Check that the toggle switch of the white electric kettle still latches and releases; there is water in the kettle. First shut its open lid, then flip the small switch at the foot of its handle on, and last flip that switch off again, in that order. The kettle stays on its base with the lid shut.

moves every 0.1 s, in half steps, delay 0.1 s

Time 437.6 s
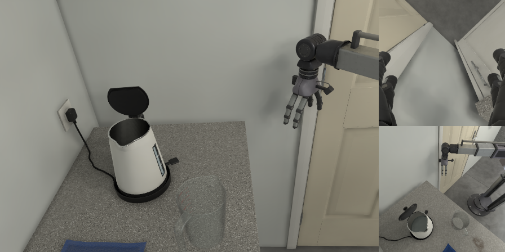C536 R582661478500600500424500434126t518426647i518574647m482574647r482426647e597599458

hold
Rt500508503i500496502m500496502r500504502
Rt500537510i500481507m500481507r500519507
Rt500568507i500458510m500458510r500542510
Rt500589489i500447507m500447507r500553507
Rt500575476i500453502m500453502r500547502
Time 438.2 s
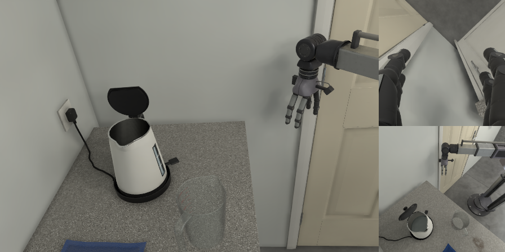C536 R582661478500600500424500434052t518479657i518547656m482547656r482453656e597599458

Rt500543479i500471499m500471499r500529499
Rt500519488i500491499m500491499r500509499
Rt499513491i500485498m500498499r500502499
Rt494504495i500474490m500495492r500505492
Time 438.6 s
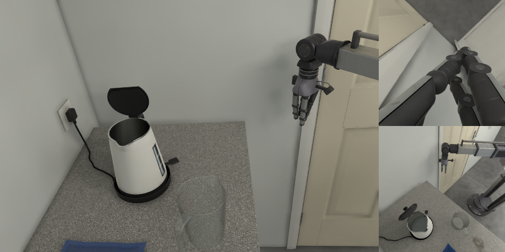C536 R582661478500600500424500434000t518523644i518533658m482512656r482488656e597599458

Rt488489501i500473474m500494474r500506474
Rt485479502i500481457m500497459r500503459
Rt488480501i500488459m500505462r500495462
Rt495489500i500496474
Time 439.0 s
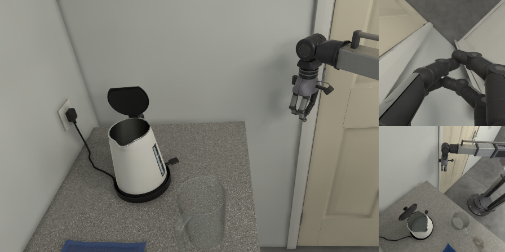C536 R582661478500600500424500434000t504507646i518509627m482507625r482493625e597599458

Rt497495500i500504494m500503493r500497493
Ri500502497m500502497r500498497
Rt499500500i500502497
R500494500i500500497
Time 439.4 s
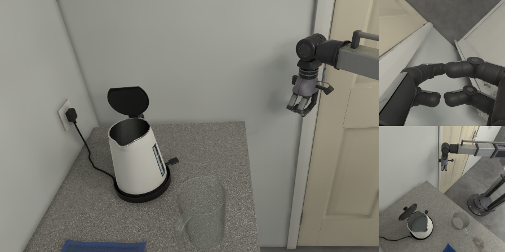C536 R582661478500600500424500434000t500499646i518512611m482511609r482489609e597599458

R500482500e500482500
R500464500t500499501e500468500
R500450500t500500501i500499499e500456500
R500444500e500454500
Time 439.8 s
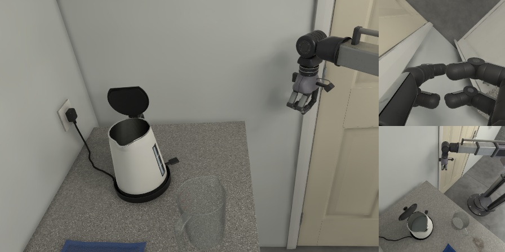C536 R582655478500600500424500434000t500499646i518512609m482511608r482489608e597593458

R500444500t500501500e500456500
R500448500e500456500
R500460500e500460500
R500480500
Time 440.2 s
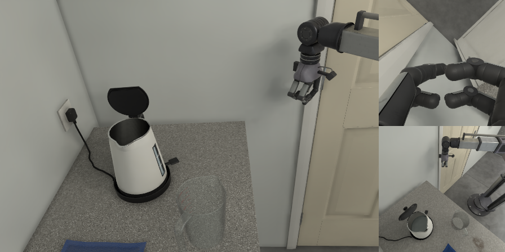C536 R582645478500600500424500434000t500500646i518511609m482511608r482489608e597583458

hold
hold
hold
hold
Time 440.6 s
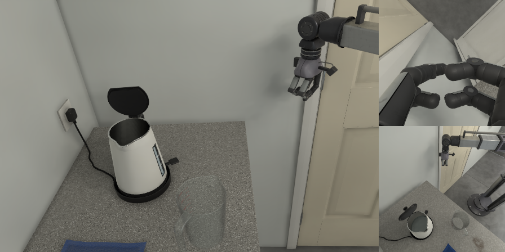C536 R582644478500600500424500434000t500500646i518511609m482511608r482489608e597583458

R483500484502494505500
R464500466506488511500
R450496452514484519500
R444494452519482523500
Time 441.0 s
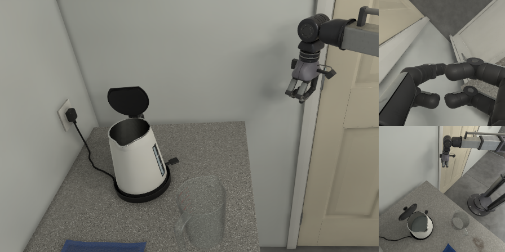C536 R576644474494600503428498430000t500500646i518511609m482511608r482489608e596583454

R440490452518480525500
R432486453517478526500
R423486456515476521500
R413488454511474515500
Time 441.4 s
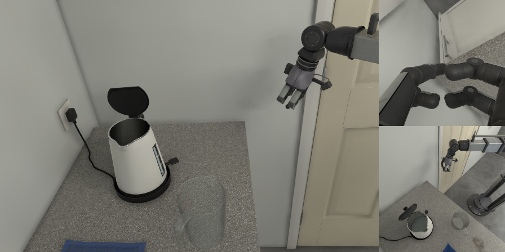C536 R560641463474595515442497418000t500500646i518511609m482511608r482489608e593583436

R403494457508474507500
R399498462506472502500
R401498469500474504500
R397494472496474509500
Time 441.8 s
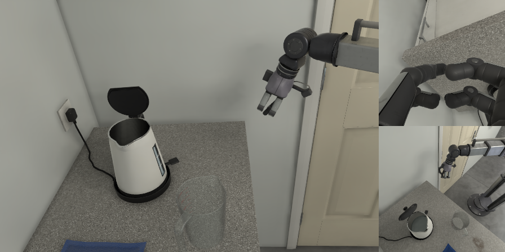C536 R538640454467594512460498408000t500500646i518511609m482511608r482489608e578583430

R402488476491478518500
R409482481483482526500
R417474486480484529500
R423468488481486531500
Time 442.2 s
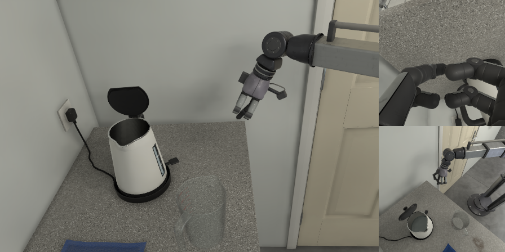C536 R518637449452588497475484405000t500500646i518511609m482511608r482489608e567583435

R425462489481486531500
R426458490481486531500
R428454491483488532500
R426448490483488532500
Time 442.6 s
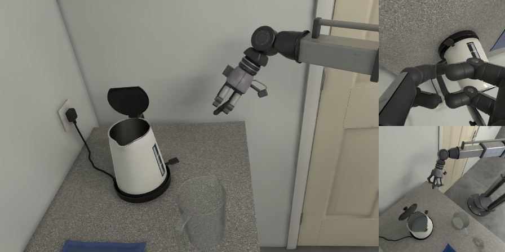C536 R503629447437575483488469406000t500500646i518511609m482511608r482489608e562583441

R422444490484486535500
R419444491485486531500
R426452490489488528500
R433458490493488523500
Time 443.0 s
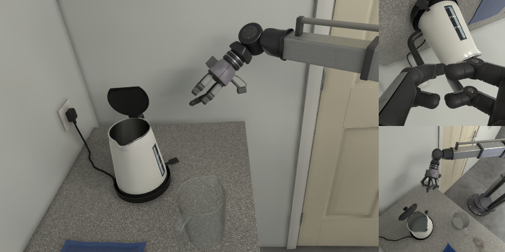C536 R486617444424556468506457410000t500500646i518511609m482511608r482489608e554583447

R447470492495492517500
R462480493496494511500
R481490494
R494496498
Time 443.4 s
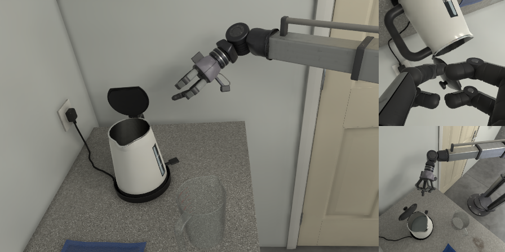C536 R476611442420547462516455412000t500500646i518511609m482511608r482489608e544583450

hold
hold
R481492503499500504500
R463480507496500509500
R443472507494500515500
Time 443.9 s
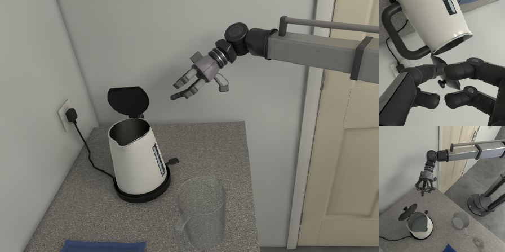C536 R473610442419544462517455412000t500500646i518511609m482511608r482489608e541583451

R433466505493500517500
R429464504493500517500
R438470499492500514500
R452482485
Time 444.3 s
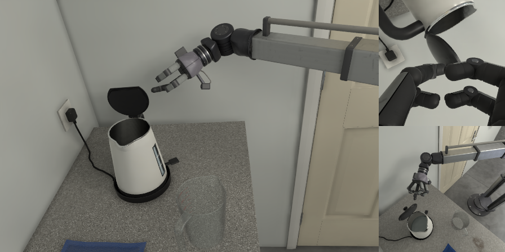C536 R459603444415533460522453415000t500500646i518511609m482511608r482489608e530583453

R468492472499500504500
R484498465
R493502465501500498500
R495506464503500499500
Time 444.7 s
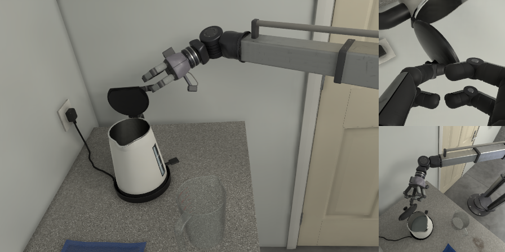C536 R453601438414530459523452415000t500500646i518511609m482511608r482489608e526583448

R496508462507498499500
R499512461516494502500
R499514461526490504500
R496520462533488504500
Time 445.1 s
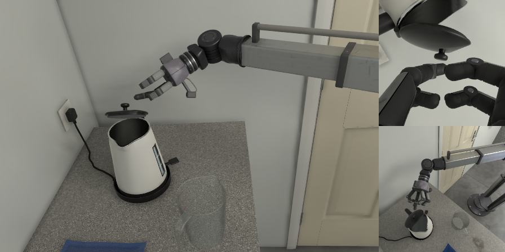C536 R452603430415534459526460412000t500500646i518511609m482511608r482489608e525583440

R495522464535488503500
R497526469536486502500
R498528473534486501500
R496528477531488497500
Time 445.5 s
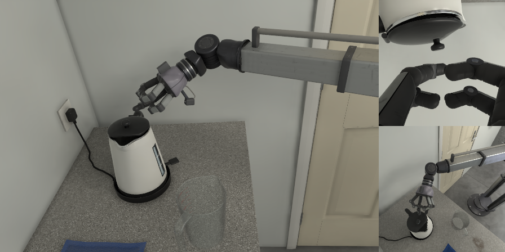C536 R452608423417541461534481408000t500500646i518511609m482511608r482489608e524583434

R497526480525490497500
R500522485519492495500
R498516488513494494500
R499510493
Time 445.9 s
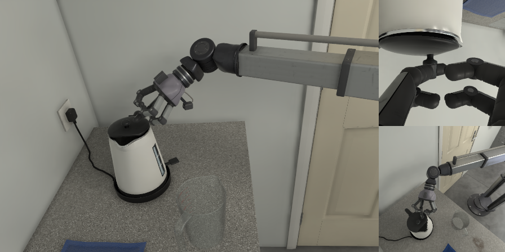C536 R451614418422551464542499409000t500500646i518511609m482511608r482489608e521583428

hold
hold
hold
R500502500
R500506500501500496500
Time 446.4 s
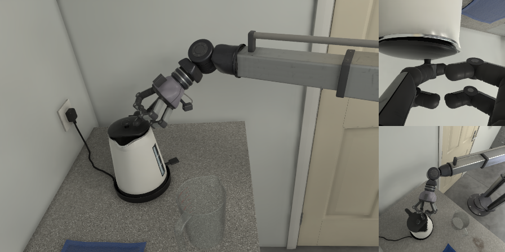C536 R451615418423552464542500409000t500500646i518511609m482511608r482489608e521583428

R500510500502500494500
R498510499502500494500
R500510500504500495500
R500510500504500495500
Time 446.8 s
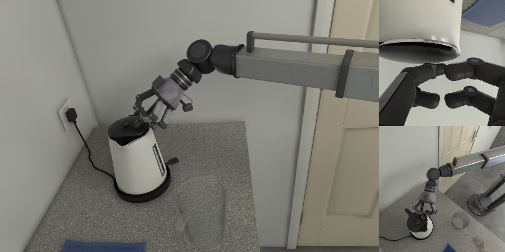C536 R451617418424555465542500409000t500500646i518511609m482511608r482489608e519583427

R500510500502500494500
R500510500502500494500
R500512500502500494500
R498514499503498493500
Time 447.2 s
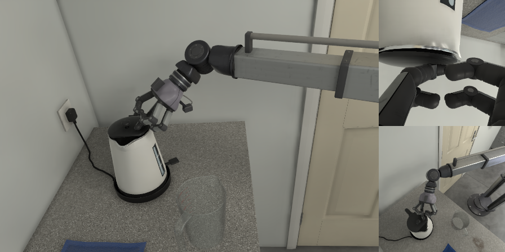C536 R451618418426558466542500409000t500500646i518511609m482511608r482489608e518583427

R498514499503498493500t501500501
R498502499500500500500t501499501
R497502501
hold
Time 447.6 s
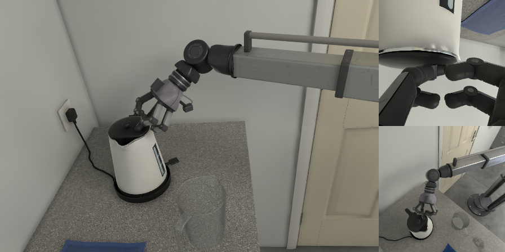C536 R451619418427559466542500409000t499501646i518511609m482511608r482489608e518583427

Rt502498501
hold
hold
R503490503498500506500t502498502
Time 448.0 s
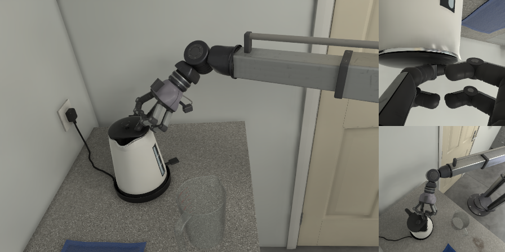C536 R451619418427559466542500409000t500501646i518511609m482511608r482489608e518583427

R508476507493502512500
R520464519483506515500t500499501
R534460529475510514500t499501499
R541470538473512504500
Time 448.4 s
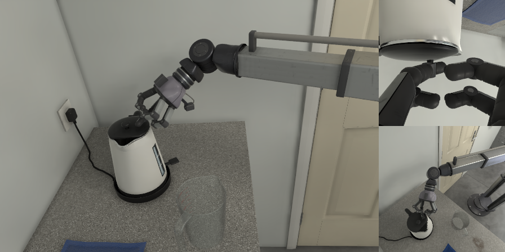C536 R453614420422551464541497409000t502499648i518511609m482511608r482489608e523583430

R543486543472514495500t499501499
R542502541474514485500
R541514538478514480500
R536524534482514475500
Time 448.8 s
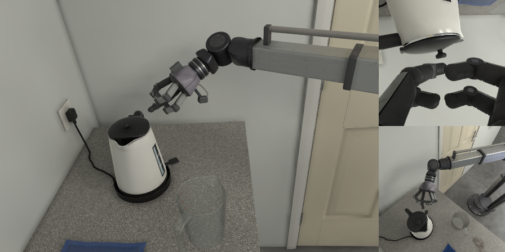C536 R463611429420546462529475408000t500500647i518511609m482511608r482489608e534583439

R531532530485516473500
R524534525491514475500
R519532518496510477500
R512526513499506482500
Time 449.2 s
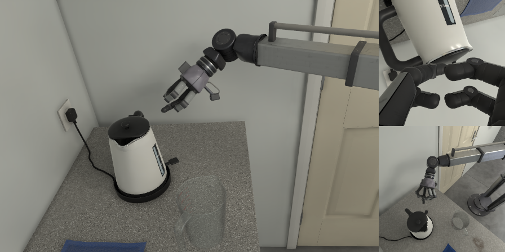C536 R470618435426557465514462408000t500500647i518511609m482511608r482489608e536583442

R508520507499504487500
R505512504
hold
hold
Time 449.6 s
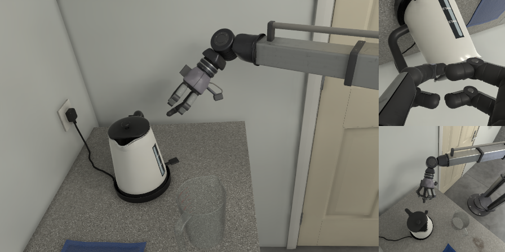C536 R471621437429563467508461408000t500500647i518511609m482511608r482489608e535583443

R500502500500500500500
R500508500e498506499
R500518500e498518499
R498532499e498532499
R498544499e498540499
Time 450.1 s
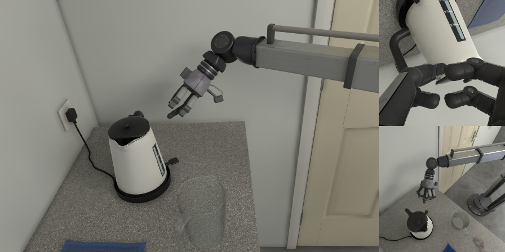C536 R471625437430563467508461408000t500500647i518511609m482511608r482489608e535586443

R500556500e494546498
R500558500e496546499
R500554500e496544499
R500554500e498544499
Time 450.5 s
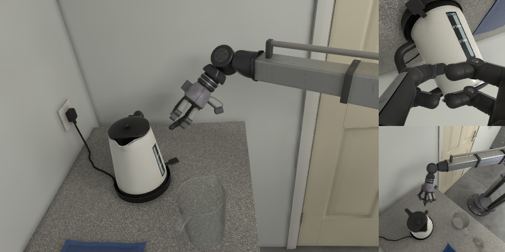C536 R471634437431564467508462408000t500500647i518511609m482511608r482489608e534594443

R500552500e500544500
R500552500e498544499
R502552501e500544500
R502550501e500544500
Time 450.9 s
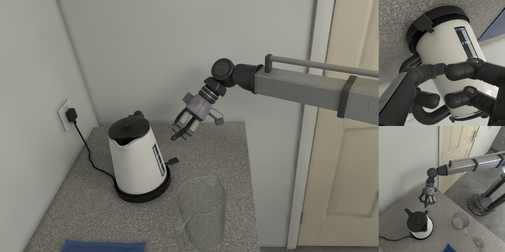C536 R471646437431564467508462408000t500500647i518511609m482511608r482489608e534606443

R500552500e500544500
R500550500e498544499
R500548500e500544500
R500540500e504544501
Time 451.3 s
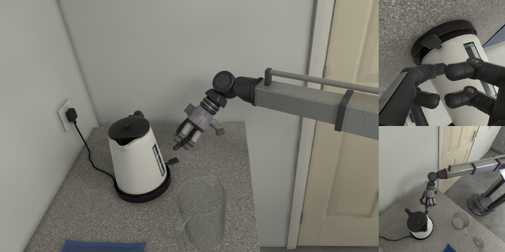C536 R471656437430564467508462408000t500500647i518511609m482511608r482489608e535616443

R500526500e502530501
hold
hold
hold
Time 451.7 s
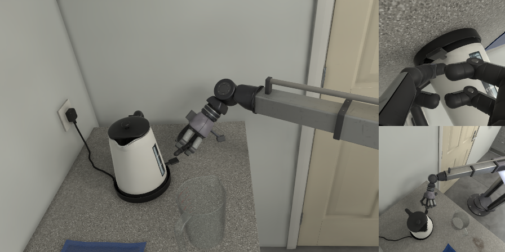C536 R471659437430563467508461408000t500500647i518511609m482511608r482489608e535621443

hold
hold
R496502499501500498500
R492504499
R490504498501500496500
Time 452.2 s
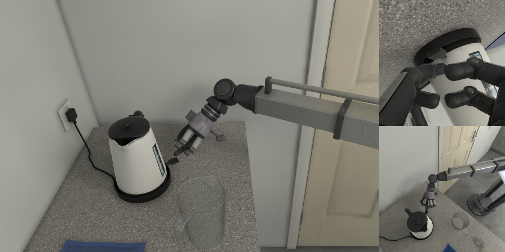C536 R471659437430563467508461408000t500500647i518511609m482511608r482489608e534620443

R490506498501500496500
R493506497501500496500
R494508498501500496500
R496510499502500494500
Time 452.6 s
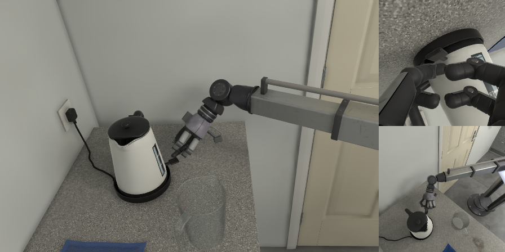C536 R469661436432566468507462408000t500500647i518511609m482511608r482489608e531620442

R497512501502500494500
R498512499505500493500
R498512499505500493500
R500510500503500493500
